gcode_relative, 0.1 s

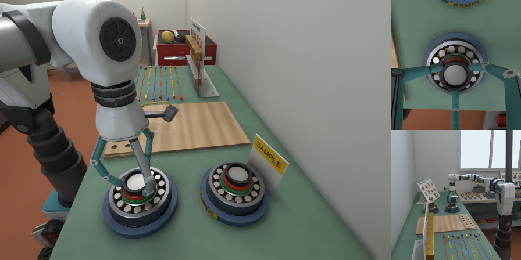R 469 -350 934, -1 0 -100, -37 -93 0, 58, tips 0 -36 199, 30 17 199, -31 17 199. Base. Camera 577 -606 1270, 5 80 -60, 100 -4 3

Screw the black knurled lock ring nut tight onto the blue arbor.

G91 G1 X0.0 Y0.0 Z0.0 A0.0 B0.0 C0.0 S55.1
M100 (thumb) 0.0 -16.7 3.2
M100 (index) 19.6 11.2 5.5
M100 (middle) -20.1 13.1 5.6
